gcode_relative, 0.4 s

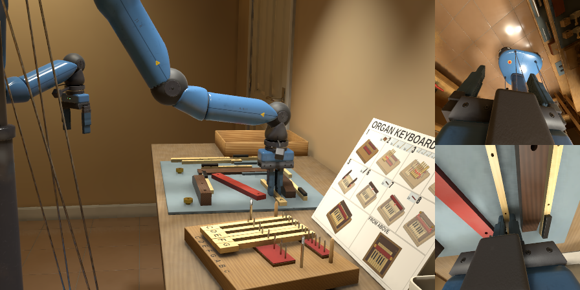R 458 -517 874, 0 0 -100, 71 -70 1, 11. L 344 216 985, 0 0 -100, 0 -100 0, 94. Base. Camera -739 -1146 1300, 80 56 -21, 57 -82 2

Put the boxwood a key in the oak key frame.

T1 G91 G1 X-4.2 Y-1.8 Z41.4 A0.1 B0.4 C-0.5 S0.0
